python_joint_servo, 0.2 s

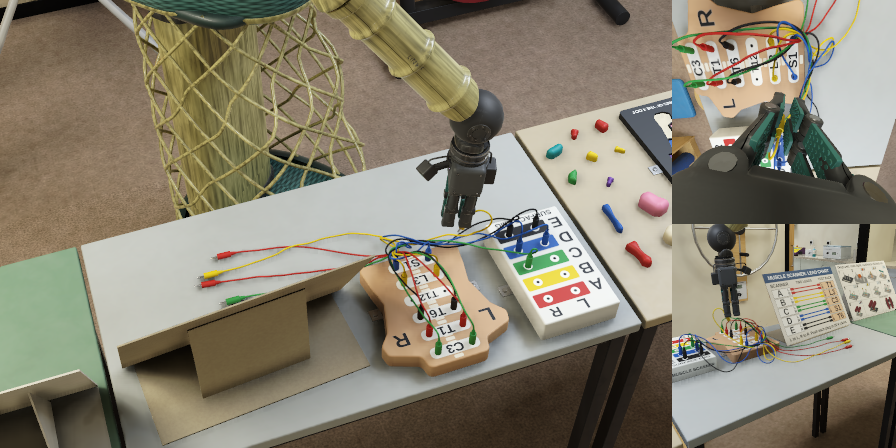R joints 130 36 13 105 -58 -43 3, 696 -388 172, -6 -3 -100, -47 88 0, 11. Torso joints 767. Camera 1133 -1498 1464, -35 57 -74, 86 50 -2
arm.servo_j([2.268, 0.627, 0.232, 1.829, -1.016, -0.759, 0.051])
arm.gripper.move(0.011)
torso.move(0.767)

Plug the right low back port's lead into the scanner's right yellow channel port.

arm.servo_j([2.217, 0.686, 0.284, 1.772, -1.077, -0.560, 0.035])
arm.gripper.move(0.000)
torso.move(0.768)
